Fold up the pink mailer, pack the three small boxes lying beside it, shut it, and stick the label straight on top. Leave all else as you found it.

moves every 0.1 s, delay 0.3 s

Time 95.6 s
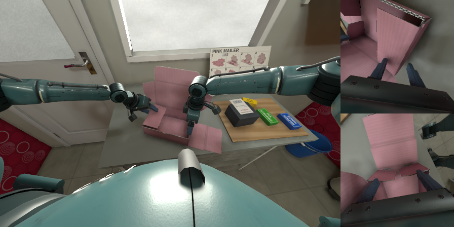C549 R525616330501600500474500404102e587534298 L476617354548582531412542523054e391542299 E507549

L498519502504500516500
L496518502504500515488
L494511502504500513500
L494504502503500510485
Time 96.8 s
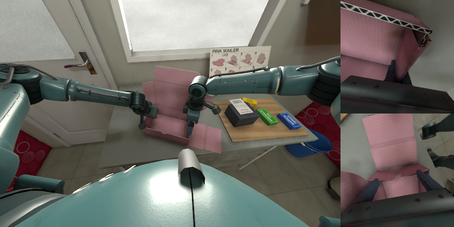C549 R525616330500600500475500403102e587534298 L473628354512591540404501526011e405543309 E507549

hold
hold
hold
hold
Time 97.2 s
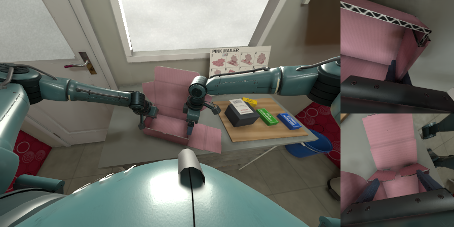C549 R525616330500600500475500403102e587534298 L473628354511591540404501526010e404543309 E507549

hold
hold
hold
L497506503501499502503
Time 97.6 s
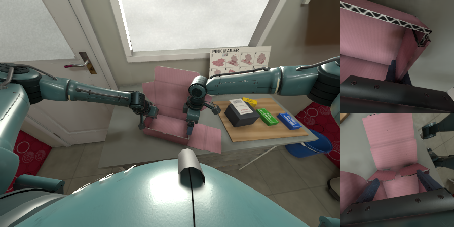C549 R525616330500600500475500403102e587534298 L473628354511591540404501526010e405543309 E507549

L497513503502499504500e509502505
L497516502502499504500e510505505
L495516501501499503500
L495518500500499502500
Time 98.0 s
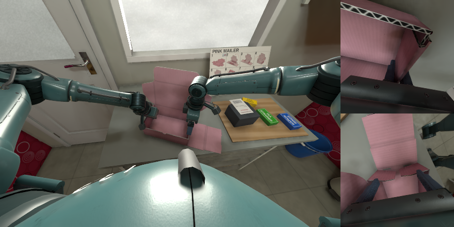C549 R525616330500600499474500403102e587534298 L472630354509591541403498526013e405544310 E507549

R502511497 L494521500500499502500
L494520500
hold
hold
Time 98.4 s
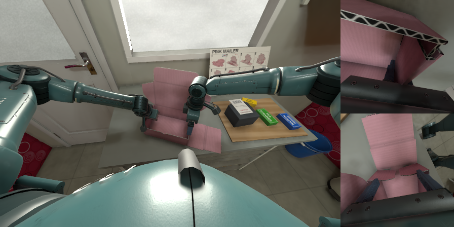C549 R525616330500600499474499403102e587534298 L472632355506590542403495525014e408545311 E507549

R502512498500499499490 L497518501499500498500
R502514498 L499517502499501494500
hold
R501511497499500499500 L497516503501500498495
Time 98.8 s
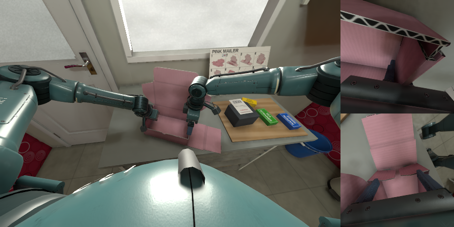C549 R525616330500600499474499403102e587534298 L472633355506591541403495525014e408545312 E507549

R502505497500505498500
R502497497500510498500
R501487498500514498500
R503480500501517498460
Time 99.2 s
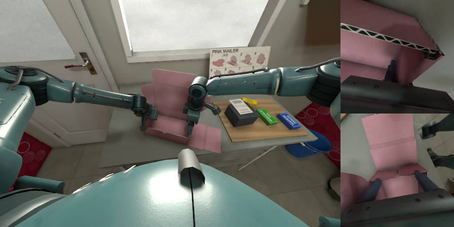C549 R525616330500600499473499404092e587535298 L472633354510592539403500525011e406545311 E507549

R511485501501518499460e508487495
R519494501500518499460e512490493
R524500501500517499460
R525502502500517499460
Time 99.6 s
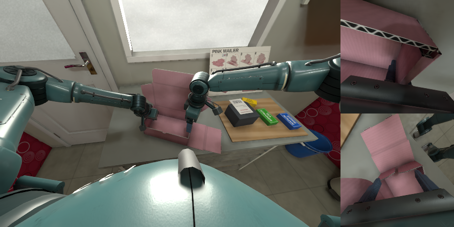C549 R527610329503600501452502412087e588531297 L472633354511592539403501526010e406545311 E507549

R526502503500518498460
R526503503500518498460
R525503502501518498460
R524504501501518498462
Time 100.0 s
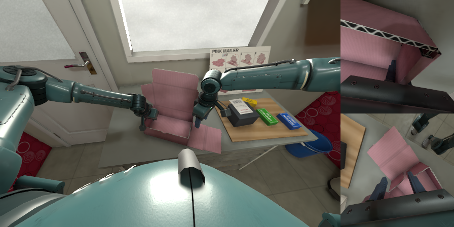C549 R537609328505600500430503428051e595528294 L472632354511592539403501526010e406545311 E507549

R523507499500517499500e512497491
R522510497500517499500e512500491
R520513496500518498500e510504493
R519515495500518498500e510505493
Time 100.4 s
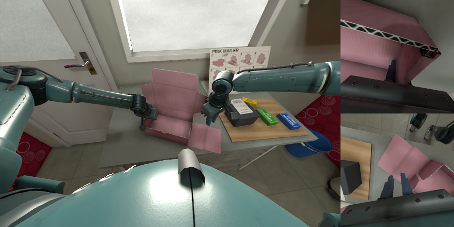C549 R548610328507600500413506451015e601528289 L472633354511592539403501526010e406545311 E507549

R518516494501517499500e512505491
R518517493501517499500e510505492
R518518493500518498500e509507493
R517517493500518499500e510508492
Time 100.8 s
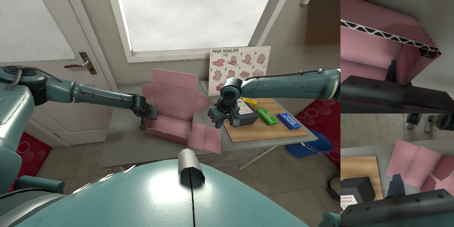C549 R557616325509600499403509476000e606529286 L472633354511592539403501526010e406545310 E507549

R517517494500517499500e508506493
R516518494500516499500e508507493
R512521497500512499500
R507524499500507499500e501517500
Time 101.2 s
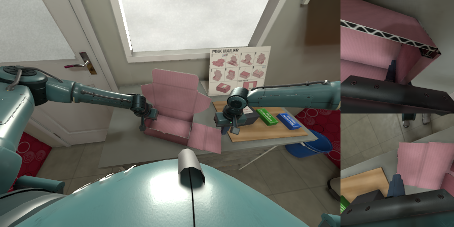C549 R565623321510599497401510503000e611532282 L472633354511592539403501526010e406545310 E507549

R503524500500503499500e501520500
R500520501e500516500 Le500510499
R500511502
R499506503
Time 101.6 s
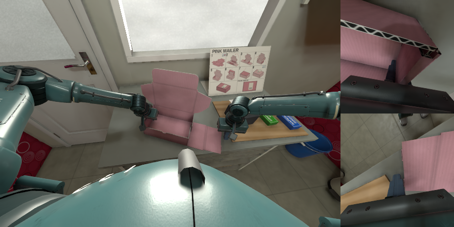C549 R570631319511599496402512519000e613536280 L472632354511592539403501526010e406544311 E507549

hold
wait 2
R497504506
R494502509500498500500
R492502510
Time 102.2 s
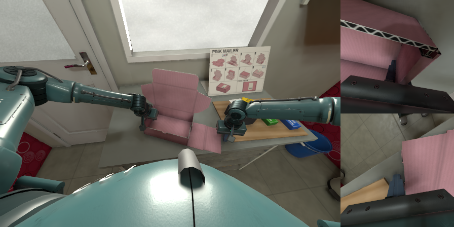C549 R570635319512599496403512519000e613541281 L472632355511592539403501526010e406545311 E507549

R492502507500499501500
hold
R496502503501500500500
R497501503508499499500
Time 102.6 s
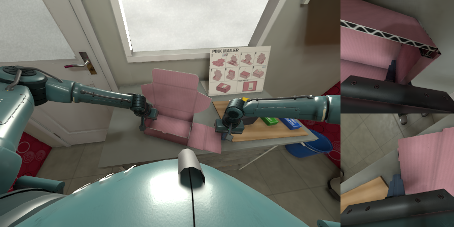C549 R568634321512599497402513518000e611541282 L472632354511592539403501526010e406545310 E507549

R497500503515497498500
R497499503519497498500
R497499503519497498500
R497498502518498497500
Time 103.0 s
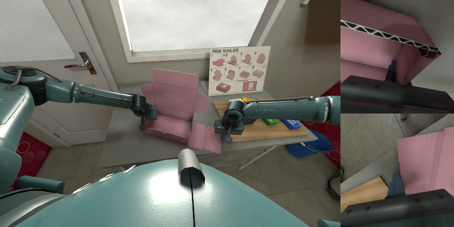C549 R568634321514599505403513518000e611541282 L472632354511592539403500526010e406545311 E507549

R496496502516500497500e509512490
R495494501511506499500
R495493501506510501500
R494491502504508508500
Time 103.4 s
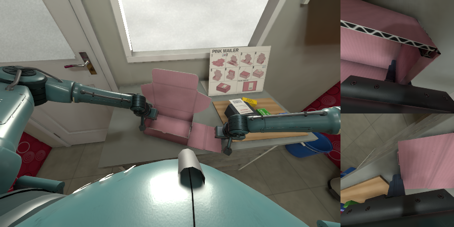C549 R568633322519593532403513519000e615542278 L472632354511592539404500526010e406545310 E507549

R494490503504502515500
R492489504505499518500
R490489504506499518500
R486490505506500519500
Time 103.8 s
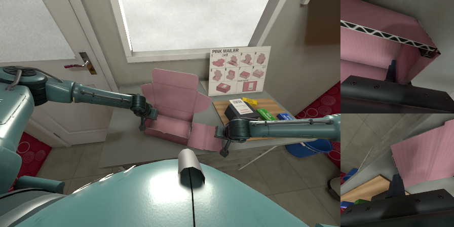C549 R567630321517590539405504532000e617545275 L472633354511592539404500526010e406545310 E507549

R485492505505500518500
R489496504503499511500
R492500502
hold
